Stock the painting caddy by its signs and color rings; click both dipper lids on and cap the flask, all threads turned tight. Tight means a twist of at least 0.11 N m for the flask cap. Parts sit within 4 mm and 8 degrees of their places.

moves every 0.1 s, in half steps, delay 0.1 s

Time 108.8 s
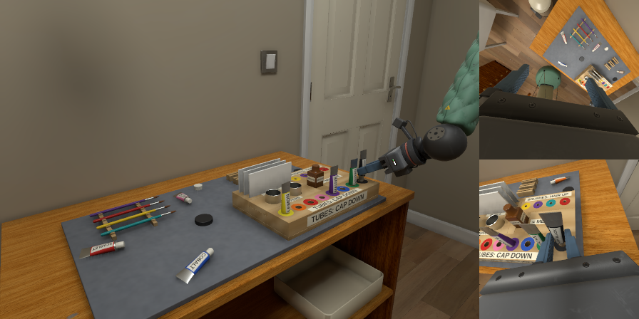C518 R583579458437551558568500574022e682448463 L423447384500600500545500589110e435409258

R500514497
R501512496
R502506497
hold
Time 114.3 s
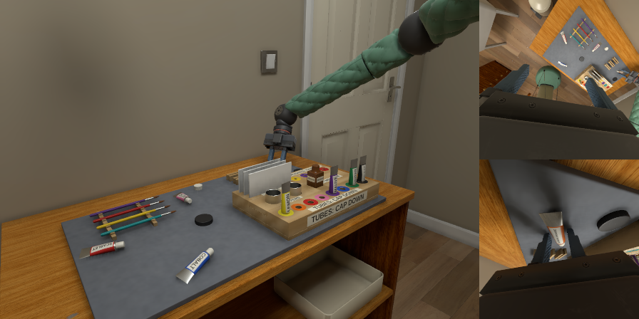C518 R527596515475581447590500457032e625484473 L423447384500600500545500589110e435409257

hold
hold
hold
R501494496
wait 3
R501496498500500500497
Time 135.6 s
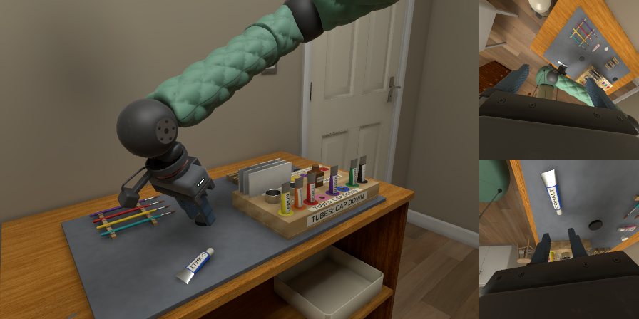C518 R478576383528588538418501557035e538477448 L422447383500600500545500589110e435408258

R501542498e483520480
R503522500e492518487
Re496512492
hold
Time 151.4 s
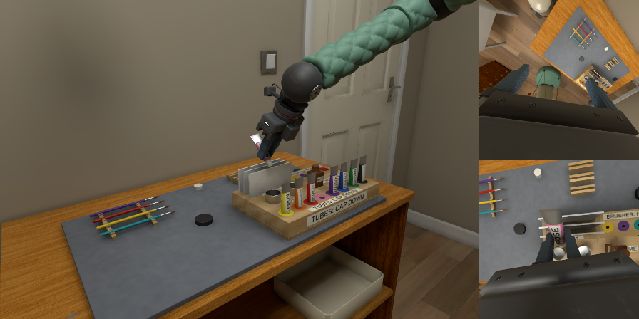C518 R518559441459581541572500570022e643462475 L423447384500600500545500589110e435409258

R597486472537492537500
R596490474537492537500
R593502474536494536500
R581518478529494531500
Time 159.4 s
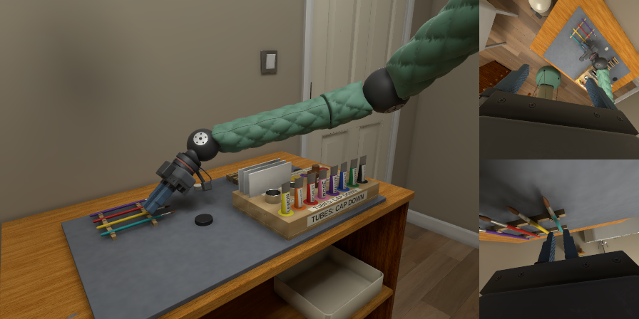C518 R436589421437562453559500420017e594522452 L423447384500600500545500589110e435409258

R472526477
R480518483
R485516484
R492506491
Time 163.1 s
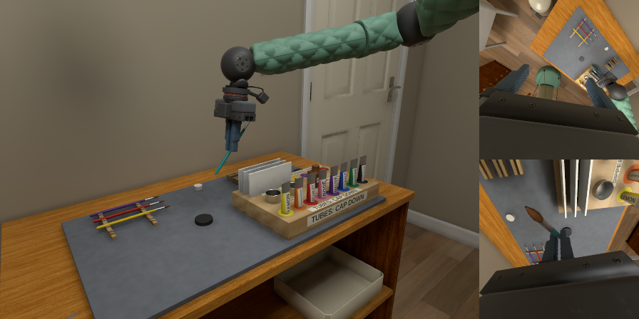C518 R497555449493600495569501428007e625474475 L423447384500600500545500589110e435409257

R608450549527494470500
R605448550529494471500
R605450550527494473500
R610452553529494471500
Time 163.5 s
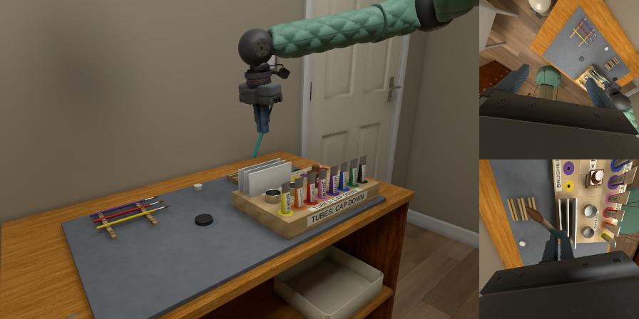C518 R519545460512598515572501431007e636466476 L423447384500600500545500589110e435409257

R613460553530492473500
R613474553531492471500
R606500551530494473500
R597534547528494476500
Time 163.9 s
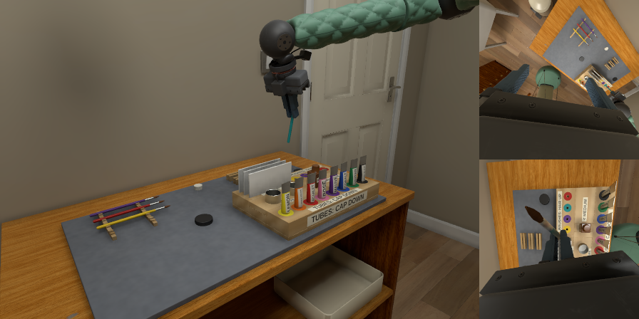C518 R542538471529589536576501435007e648461474 L423447384500600500545500589110e435409257

R573562536521496481500e507510498
R549580524515498486500e487522501
R526580512508498493500e474530501
R513574502e472530501
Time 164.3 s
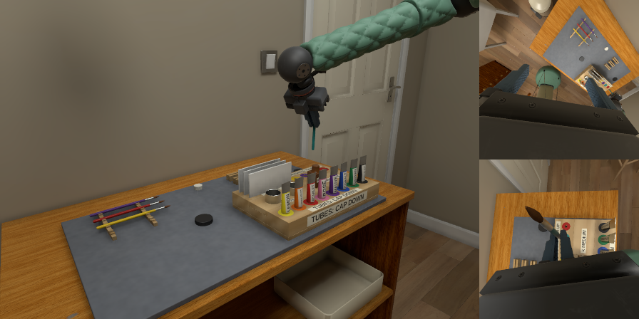C518 R555552478538579548578501437007e650463474 L423447384500600500545500589110e435409258

R506558499501500498500
R502538497
R502522497
hold
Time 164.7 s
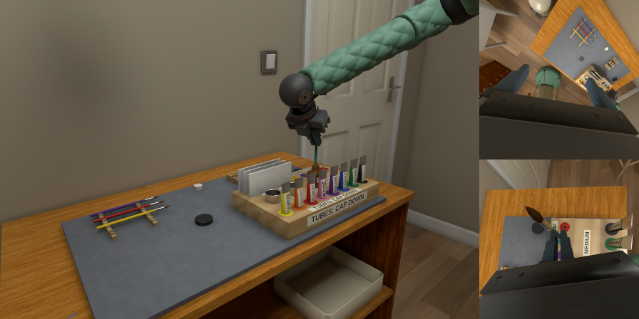C518 R556564479539578548578500437007e647466474 L423447384500600500545500589110e435409257

hold
hold
hold
R498500496
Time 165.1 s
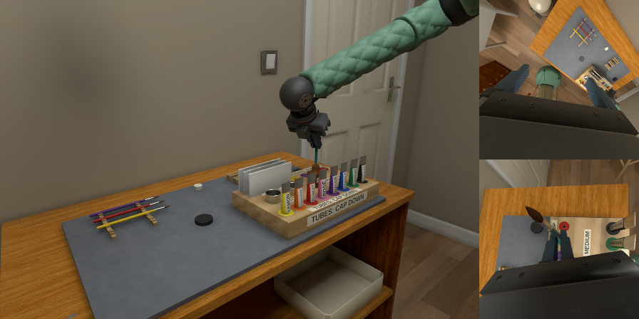C518 R556565479539578548578500437007e647466474 L423447384500600500545500589110e435409257

R498504496
R500508497
R501510498
R502514497
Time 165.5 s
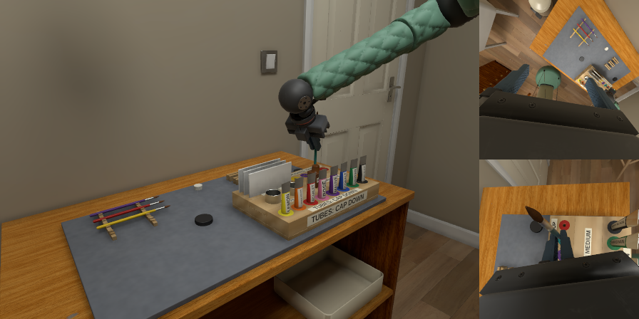C518 R556567479539578548578500437007e646467474 L423447384500600500545500589110e435409257

R502520497
R501524498
R500524497
R500524497
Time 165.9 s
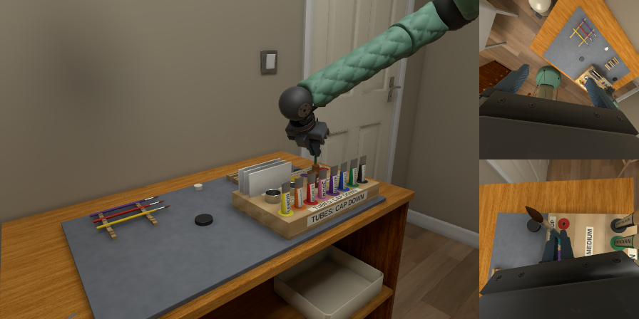C518 R556572479539578548578500437007e645470474 L423447384500600500545500589110e435409257

R500522497
R502512497
R502502497
hold
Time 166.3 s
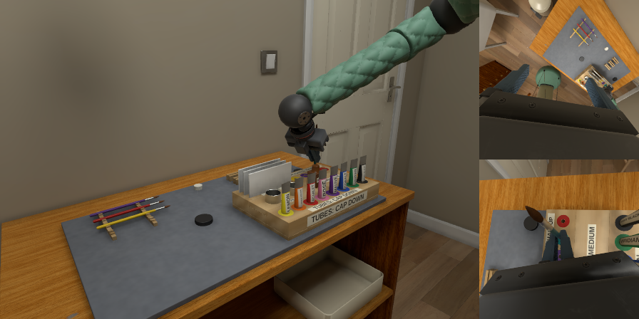C518 R556576479539578548578500437007e644471473 L423447384500600500545500589110e435409257

hold
R501496498502500501513
hold
hold
hold
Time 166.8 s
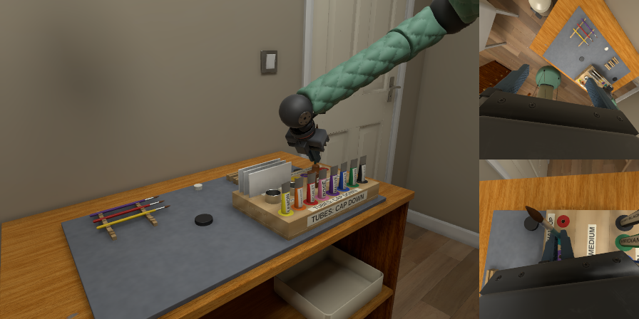C518 R556576479539578549578501437020e644471473 L423447384500600500545500589110e435409257

hold
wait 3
R492480487
R485464477
R474446468499500502500
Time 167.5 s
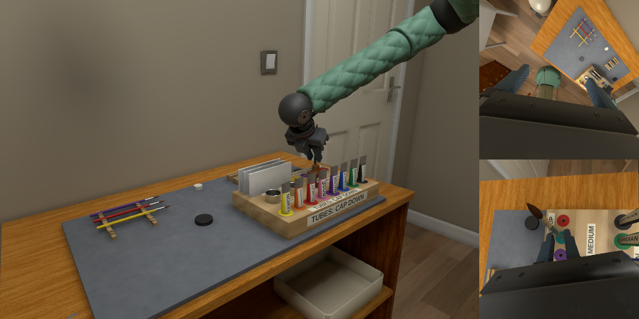C518 R554572477539578549578501437020e643471474 L423447384500600500545500589110e435409257

R465440467495500504500
R441440469487502511500e468496506
R419452472478504516500e457498508
R398474477473506523500
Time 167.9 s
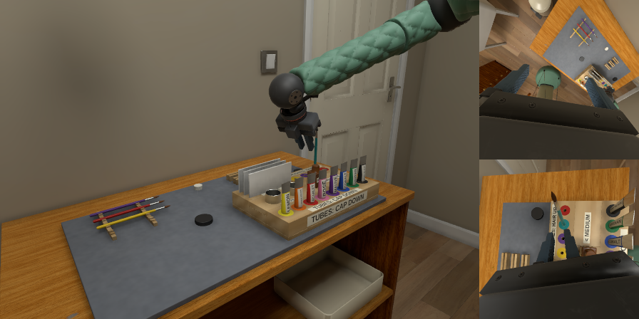C518 R543562471534585541577501436020e640469475 L423447383500600500545500589110e435409257

R388494477468506526500
R383506476467506528500
R385510475469506529500
R386512473470508530500
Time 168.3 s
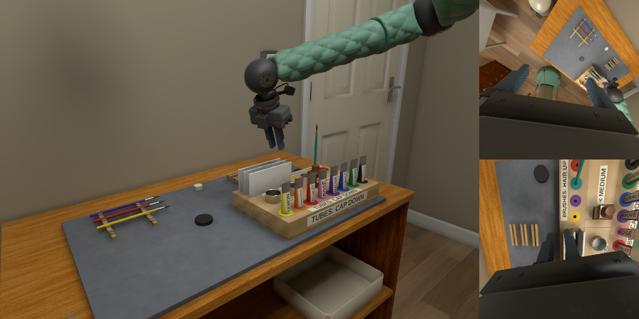C518 R519563467518596520574500433020e630474475 L423447384500600500545500589110e435409258

R385512475469508532500e436532495
R385512475469506532500
R382510475469506532500
R383512476470506530500
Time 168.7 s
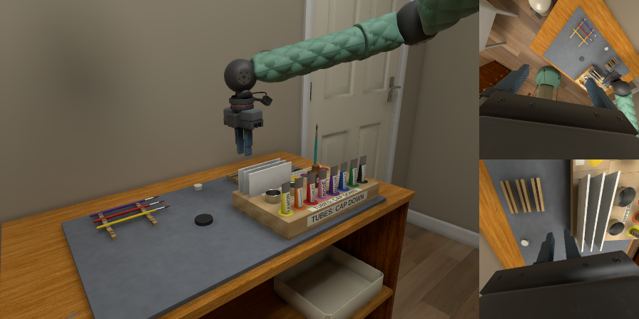C518 R494565462497600497570500429020e619480474 L423447384500600500545500589110e435409257

R382512478472506531500
R383512476472506531500e434550481
R383510476472508534500e431552479
R385506477472508534500e432556475
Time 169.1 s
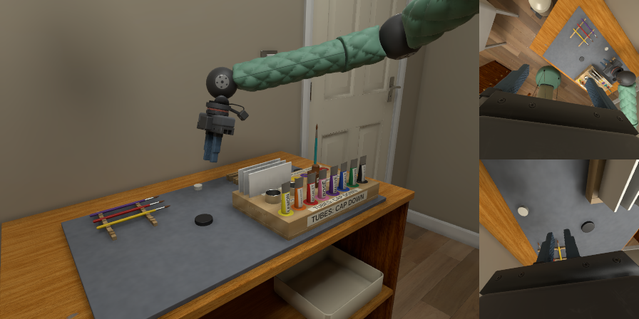C518 R469568458475594477567500425020e608488471 L423447384500600500545500589110e435409257

R388508477474506533500e429564468
R383510476472506534500e422570460
R385514477475508534500
R390518481475508534500
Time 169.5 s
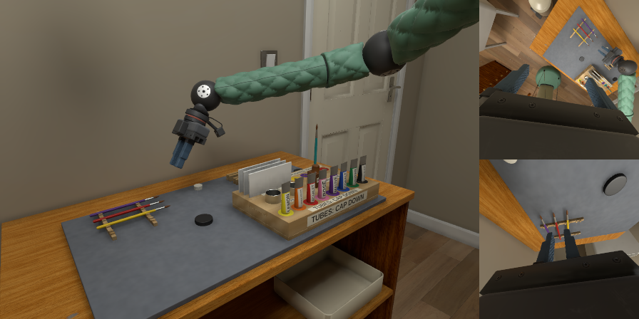C518 R445570454453580462563500422020e596500465 L423447384500600500545500589110e435409257

R397524481477506531500
R419530485482506524500
R436534485487504521500
R464534491492504514500
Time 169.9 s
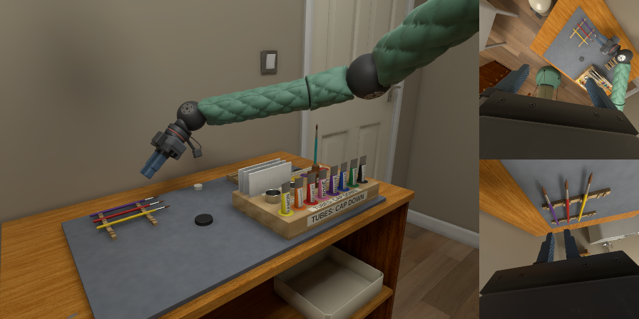C518 R427576451439564454560500420020e584513455 L422447384500600500545500589110e435408257

R486534492
R498520496
hold
hold
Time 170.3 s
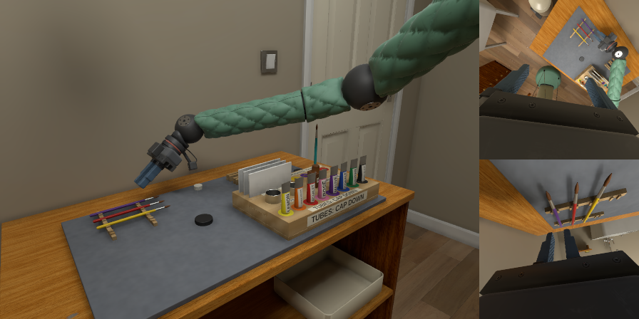C518 R425581450437561453560500420020e582517452 L423447384500600500545500589110e435408257

hold
R487512488500500500497
R474526478
R464538468e432520460
R466536472e434516461
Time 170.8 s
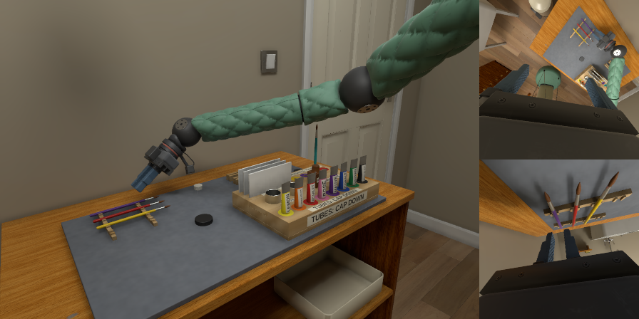C518 R421586448437561453560500420017e576520448 L423447384500600500545500589110e435409257

R469532472
R473526475
R479518482
R483512485
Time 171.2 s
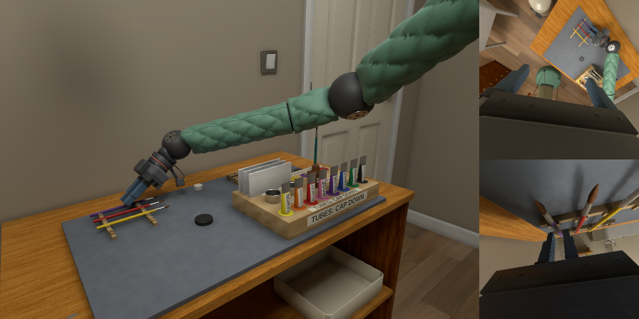C518 R415593443437561453560500420017e569523443 L423447384500600500545500589110e435408258

R493504492
R498500493
hold
hold
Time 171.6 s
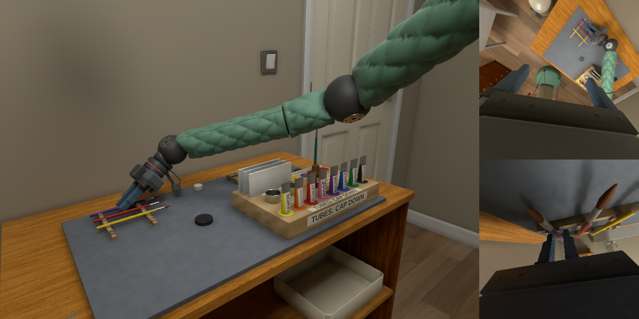C518 R413595441437561453560500420017e568523441 L423447384500600500545500589110e435408258

R501494498500502500493
hold
hold
R502496497500500500497
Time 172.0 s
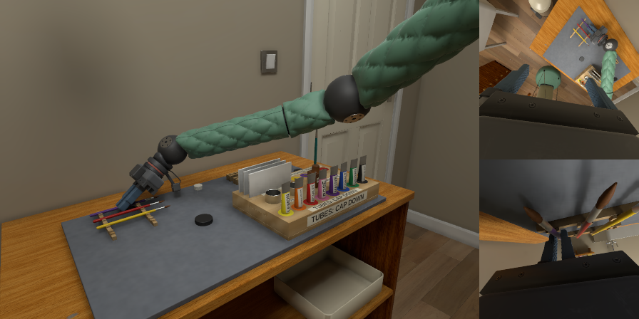C518 R413595442436561453559500419010e568523442 L423447384500600500545500589110e435408258

hold
hold
R502492497
R502476497502500501497
R504456498503500500500
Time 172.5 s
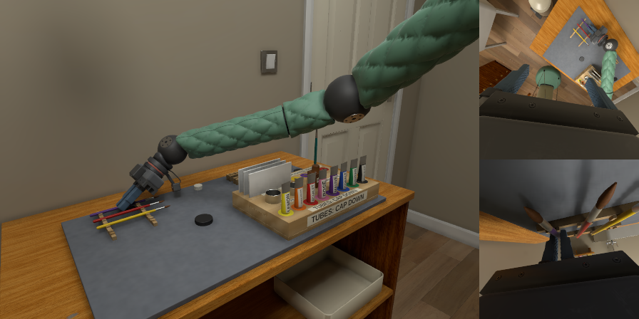C518 R413593441436561453559500419007e569523442 L423447384500600500545500589110e435408258

R520440503505498494500
R541434508508498489500
R568440513513496482500
R588444515517494477500e539434556
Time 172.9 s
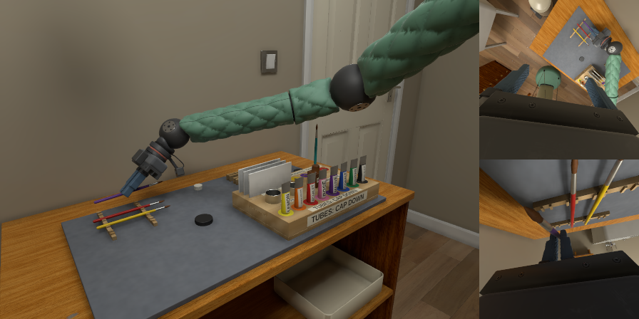C518 R421582443442568456560501420007e577514452 L423447384500600500545500589110e435408258

R600448519520494473500
R606454521521494471500
R607460519523494472500
R609462521524494471500
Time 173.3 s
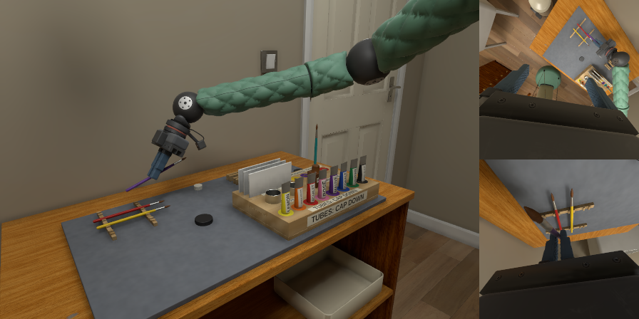C518 R442573447457584466563501423007e590499464 L423447384500600500545500589110e435408257

R611460522524494471500
R613462521524494471500
R615462523524492471500e537448524
R612462523524492471500
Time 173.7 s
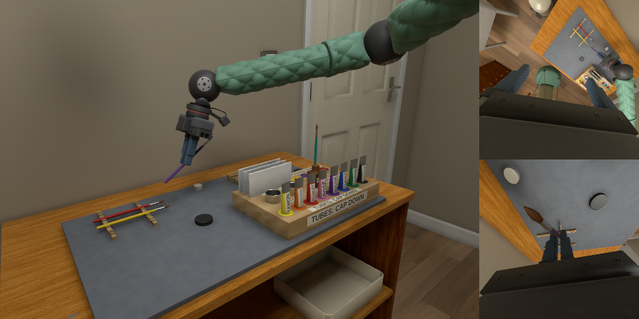C518 R465565452476595481567501425007e603487471 L423447384500600500545500589110e435409257

R612460523524494471500
R614460524525494469500
R614458524527494470500
R612460523526494472500
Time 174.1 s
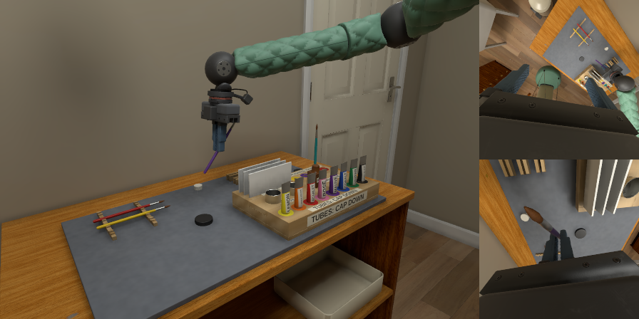C518 R488558458496600498570501428007e614477475 L423447384500600500545500589110e435409257

R614458524526494472500e536464509
R612458523526494472500e537466507
R614456524529494471500e538468506
R615460525529494471500
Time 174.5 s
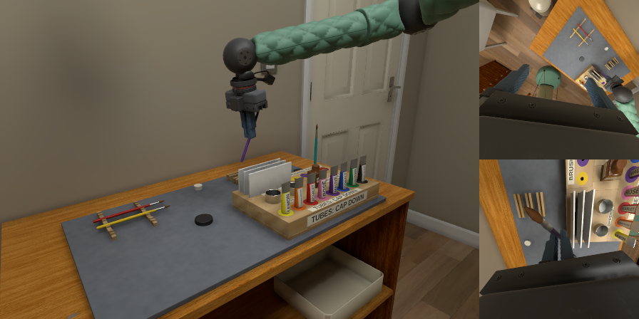C518 R511550463514598517573501431007e625469476 L423447384500600500545500589110e435409257

R615466525529494471500
R618476525529494471500
R614496524529494474500
R607518524528494476500
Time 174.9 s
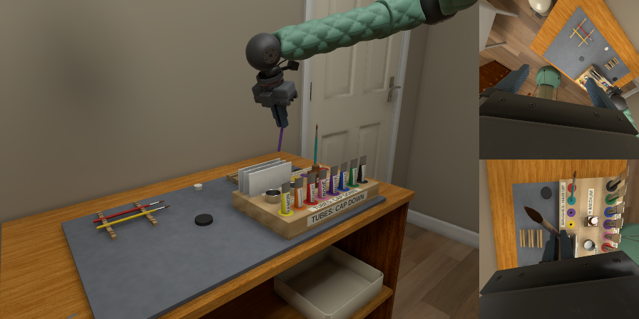C518 R534546469531588537576501435007e637464476 L423447384500600500545500589110e435409257

R581542518523494479500
R557562510516496485500
R531568505509498492500e478524499
R514560501e473522500
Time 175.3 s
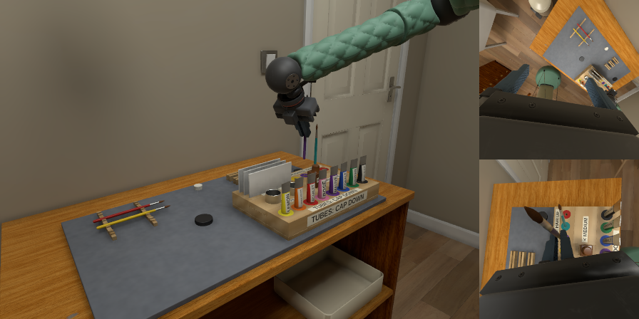C518 R547558472538579548578500437007e640467475 L423447384500600500545500589110e435409258

R504540498
R502528497
R502512497
hold
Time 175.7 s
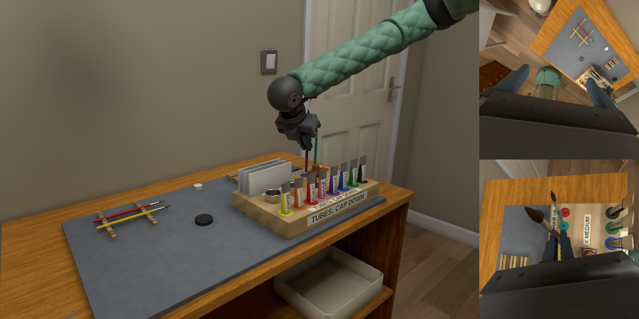C518 R548565472539579548578500437007e638469475 L423447384500600500545500589110e435409257

hold
hold
R499504502
R498510503
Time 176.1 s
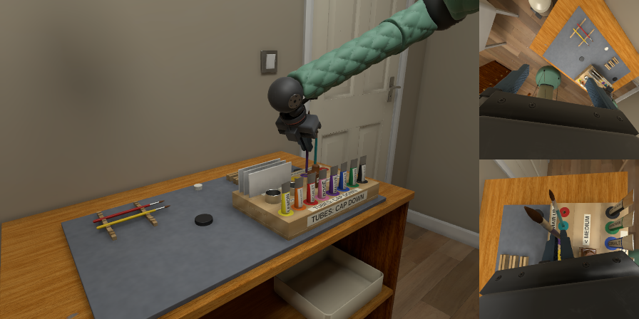C518 R548565472538579548578500437007e638469475 L423447384500600500545500589110e435409257

R499512502
R501510498
R502514497
R502520497
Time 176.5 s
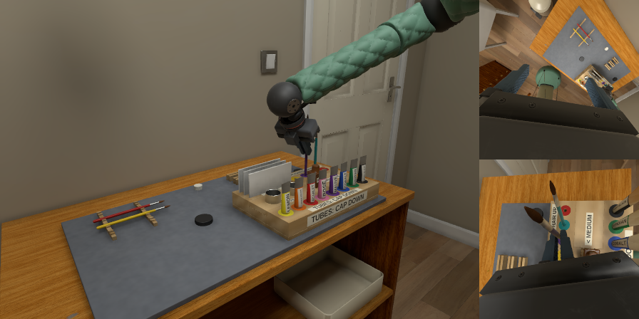C518 R547568473539579548578500437007e637470475 L423447384500600500545500589110e435409257

R501524498
R500524497
R500524497
R500522497
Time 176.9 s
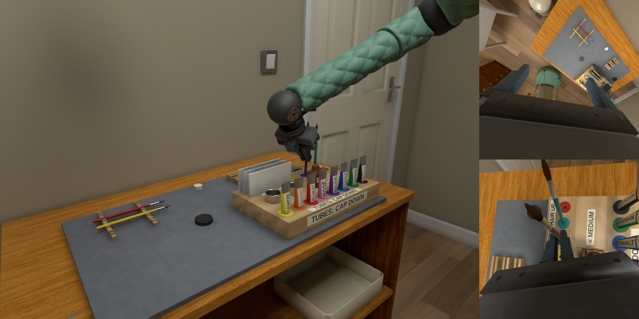C518 R547574473539579548578500437007e636473474 L423447384500600500545500589110e435409257

R501512498
hold
R502498497
hold
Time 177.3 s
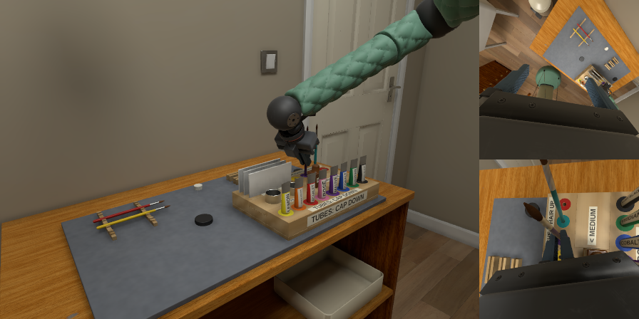C518 R547576473539579548578500437007e635474474 L423447384500600500545500589110e435409257

R502498497500500500513
hold
hold
hold
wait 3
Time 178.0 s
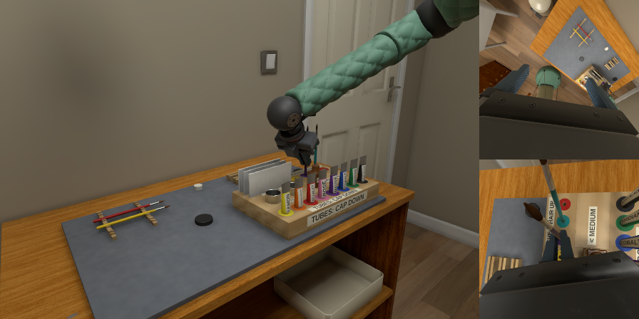C518 R547576473539579548578500437020e635474474 L423447384500600500545500589110e435409258

hold
hold
hold
R492480487
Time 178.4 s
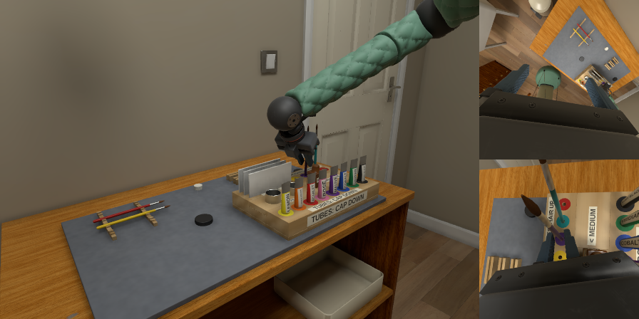C518 R548576473539579548578500437020e635474474 L423447384500600500545500589110e435409257

R482460477
R472442467497502500500e472494504
R463436466495502504500e469492505
R437442464485504514500e465496504
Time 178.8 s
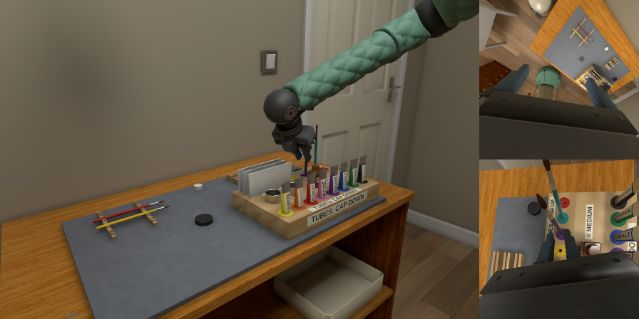C518 R543568468538580547577500436020e633472475 L423447384500600500545500589110e435409257

R413460463473506523500e460502503
R391482462466506530500
R381500460461508533500
R382514461461508536500
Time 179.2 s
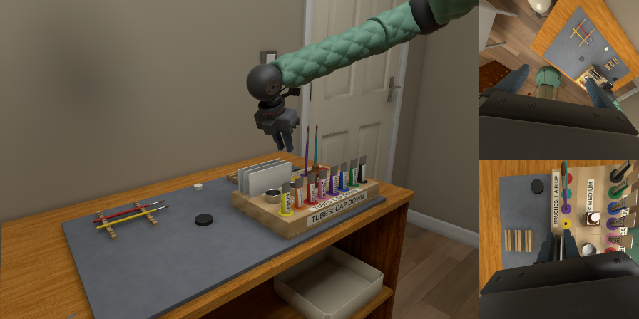C518 R524562461526592529575500434020e626473475 L423447384500600500545500589110e435409258

R378518460461508536500
R382518461463508537500
R379516458463508537500e447536491
R381514460464508538500
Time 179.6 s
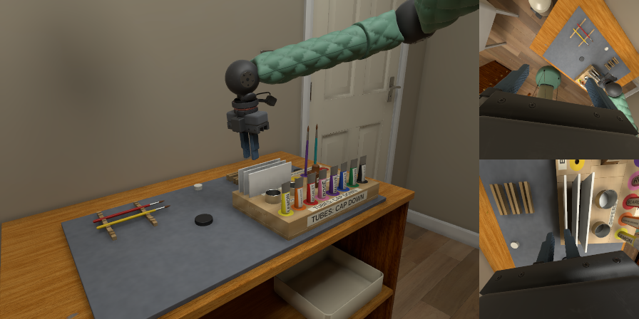C518 R499566453502600501571499429020e618479474 L423447384500600500545500589110e435409257

R375514460465510541500
R381516462466510540500
R381514462466508540500
R381514462468508541500e443564473
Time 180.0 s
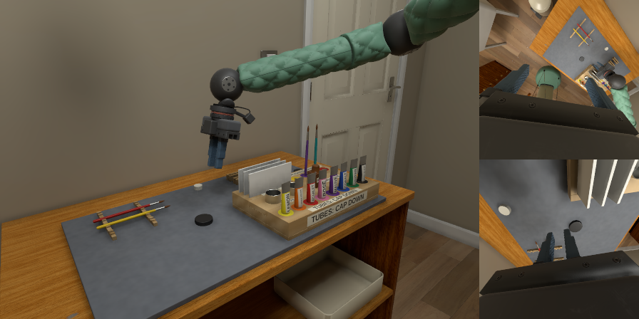C518 R473569445475594477566499425020e609488471 L423447384500600500545500589110e435409257

R383514464468508541500e439570468
R384518465468508541500e438580459
R392526468472508539500
R410532474476508532500
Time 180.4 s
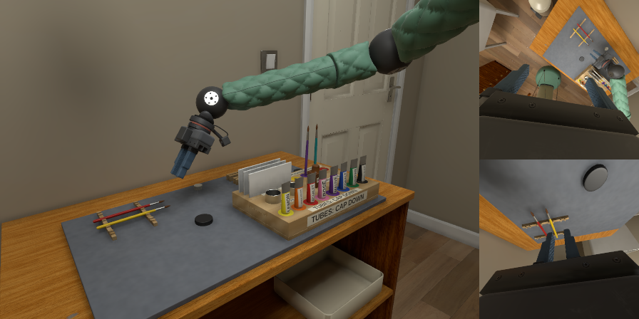C518 R449573438449576459562499422020e599502464 L423447384500600500545500589110e435408257

R435538480482506524500
R463540486491504516500
R484538491496502509500
R497520498
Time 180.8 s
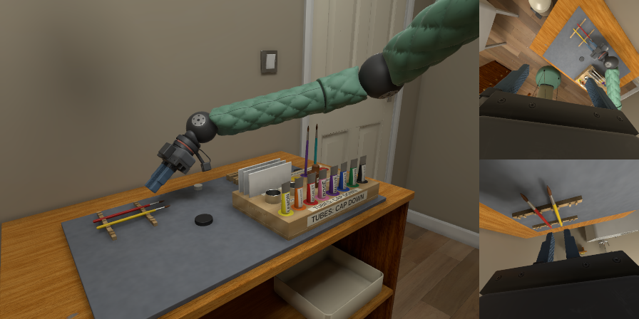C518 R437581435438563453560499420020e594514457 L423447384500600500545500589110e435408258

R501508498
hold
hold
hold
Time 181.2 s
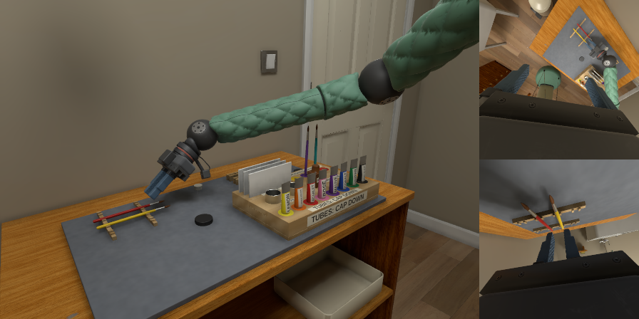C518 R436583435437562453560499420020e594515457 L423447384500600500545500589110e435408257

hold
R489508485502500501497
R476522472
R466532462
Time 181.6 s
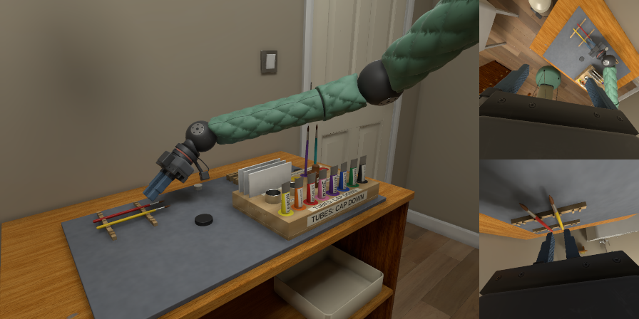C518 R434585432437561453560500420017e591517455 L423447384500600500545500589110e435408257

R465532467501502498500
R467530471
R474524478
R479518482
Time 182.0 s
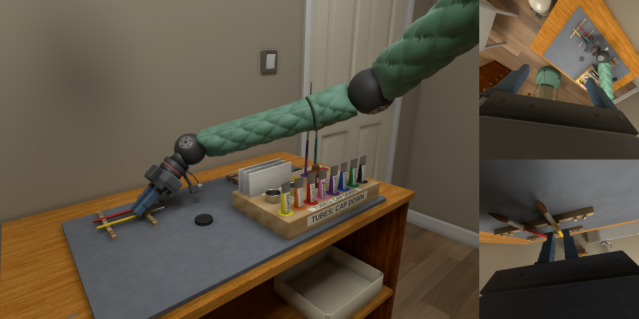C518 R427592427437562453559500419017e584521450 L422447384500600500545500589110e435408258

R485512487e462512477
R492506491e470508483
hold
hold
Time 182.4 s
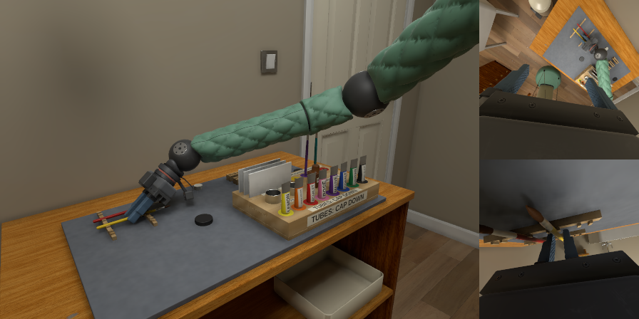C518 R425595426437562453559500419017e581522448 L423447384500600500545500589110e435408258

hold
R502496497502500501493
hold
hold
R501496498500500500497
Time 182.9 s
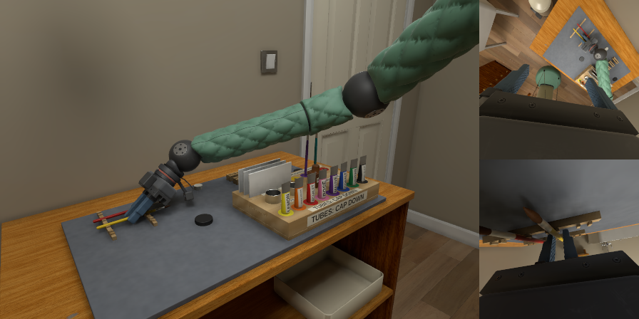C518 R425595425436562454559501419010e582522448 L423447384500600500545500589110e435408258

hold
hold
R502492497
R502474497500500500497
R502452497
